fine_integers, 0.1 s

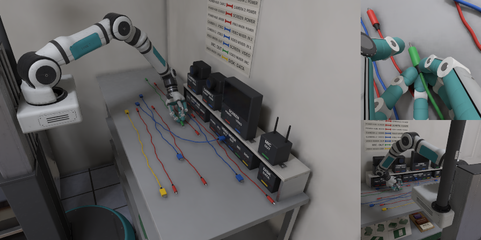R 638 65 20, 0 -66 -76, 1 76 -66, 28, tips 0 -44 147, 10 -4 147, 6 9 148, -6 9 148, -10 -4 147. Base. Camera 175 -1009 755, 33 78 -53, 92 -40 0
63777,6514,1991,-102,-29412,10981,2769,0,-4415,14662,978,-390,14716,598,886,14806,-626,867,14764,-1004,-394,14726,0,0,0

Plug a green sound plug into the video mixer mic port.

63782,6517,1990,-99,-29408,10984,2391,0,-4410,14664,-270,160,13916,422,618,14683,-411,627,14686,146,103,14027,-4,-6,0
